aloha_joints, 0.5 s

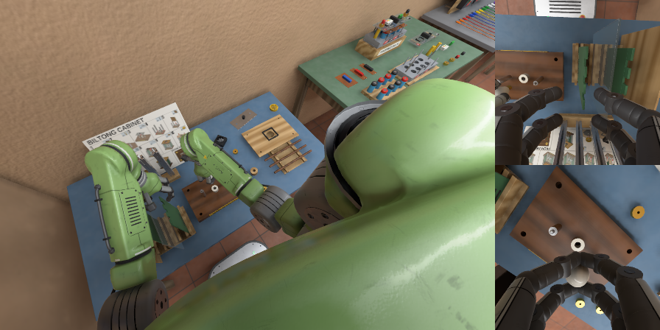R joints -15 -13 50 63 137 124 -160, 466 -97 921, 0 0 -100, 67 -75 0, 0, tips 20 -1 144, 18 7 146, -18 5 144, -18 -4 144. L joints -17 -33 85 62 118 150 45, 424 93 1054, 0 0 -100, 0 100 0, 36, tips 18 26 146, 18 -26 146, -18 -26 146, -18 26 146. Torso joints 847. Base. Camera 87 -36 1675, 39 -26 -88, -56 -83 0
[-0.299, -0.578, 1.485, 1.075, 2.062, 2.612, 0.788, 0.28, 0.018, 0.026, 0.146, 0.018, -0.026, 0.146, -0.018, -0.026, 0.146, -0.018, 0.026, 0.146, -0.257, -0.234, 0.874, 1.104, 2.385, 2.165, -2.799, 0.00, 0.020, -0.001, 0.144, 0.018, 0.007, 0.146, -0.018, 0.005, 0.144, -0.018, -0.004, 0.144, 0.847, 0.000, 0.000, 0.000]

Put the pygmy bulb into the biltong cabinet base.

[-0.300, -0.578, 1.486, 1.076, 2.061, 2.613, 0.788, 0.29, 0.018, 0.026, 0.146, 0.018, -0.026, 0.146, -0.018, -0.026, 0.146, -0.018, 0.026, 0.146, -0.254, -0.182, 0.751, 1.070, 2.475, 2.007, -2.717, 0.00, 0.019, 0.031, 0.119, 0.018, -0.040, 0.105, -0.018, -0.039, 0.105, -0.018, 0.040, 0.106, 0.847, 0.000, 0.000, 0.000]
